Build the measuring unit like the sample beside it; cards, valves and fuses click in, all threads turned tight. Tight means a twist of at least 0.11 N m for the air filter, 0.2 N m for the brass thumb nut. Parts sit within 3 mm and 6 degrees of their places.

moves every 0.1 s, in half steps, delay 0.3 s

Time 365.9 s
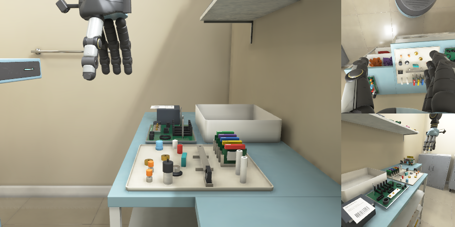C511 R459508417500600500513500599152t500408676i530590678m500590678r470590678e373367444

hold
Ri500503499r500503499
Ri500513494r500513494
Ri500520490r500520490
Ri500527483r500527483
Ri500521485r500521485
Ri500513490r500513490
Ri500507494r500507494
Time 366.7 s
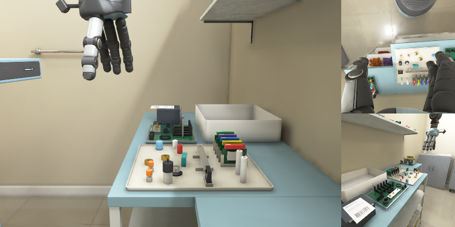C511 R459508417500600500513500599152t500407676i530611668m500590678r470611668e373367444

hold
hold
R505504513t500504500m500497500
R514512534t500507500m500493500
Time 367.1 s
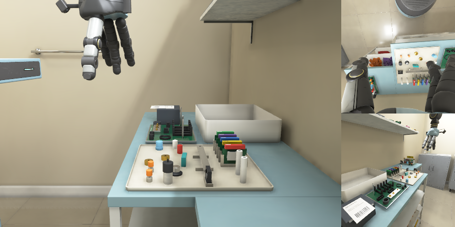C511 R459508417500600500513500599152t500407676i530624657m500590678r470624657e373367444

R514512536t500510500m500490500
R508506519t500510499m500490499
Rt500509499m500490499
Rt500508500m500490500
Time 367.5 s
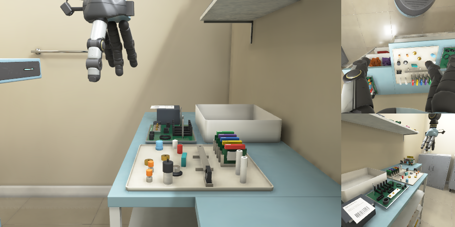C511 R462509422500600500513500599145t500415676i530625657m500582679r470625657e375367445

Rt500507500m500490500
Rt500506500m500490500
Rt500507500m500489500
Rt500507500m500489500
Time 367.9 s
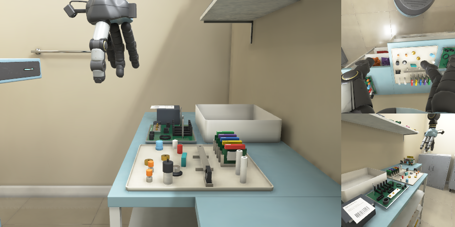C511 R462510422500600500513500599121t500425676i530625657m500569678r470625657e375367446

Rt500508499m500489500
R500500502t500509499m500489500
R503502505502502500500t500509500m500489500
R507506513503502497500t500509500m500489500
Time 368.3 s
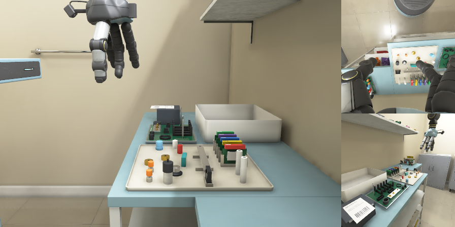C511 R462510422500600500513500599100t500433676i530625657m500556678r470625657e375367445

R510510518505504497500t500509500m500488500
R514514525507506496500t500509500m500488500
R518518533509508496500t500509500m500488500
R522520540511510493500t500510500m500489500
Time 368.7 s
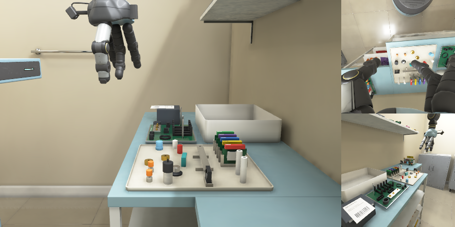C511 R463510424501600501514499599079t500442676i530625657m500544678r470625657e376368445

R525522548513512493500t500511500m500495500
R527524553515514493500t500512500m500496500
R532526558517518494500t500512500
R533526564519520494500t500512500
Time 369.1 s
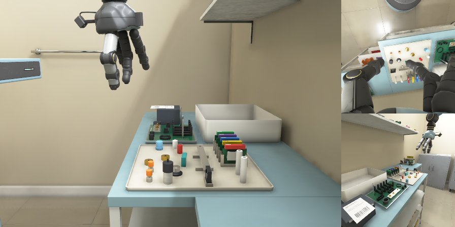C511 R467514432505600508521491597055t500452676i530625657m500530678r470625657e378369443

R535526570521520493500t500501500i500499501m500498500r500499501e518522469
R535524574523522493500t500499500i500497502r500497502
R536524576525526492500t500503500i500500501m500501500r500500501
R537524582525530494500t500505500i500501499m500501500r500501499
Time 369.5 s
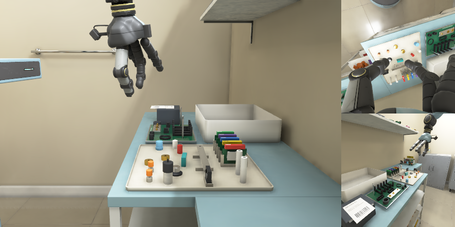C511 R474520445511597519533478592039t500465676i530625657m500528678r470625657e382373440

R538520584528532496500t500505500
R538518584528532498500t500501500i500500501m500498500r500500501
R536516584529534500500t500501500i500501500m500499500r500501500
R534516587531538501500t500502500m500501500
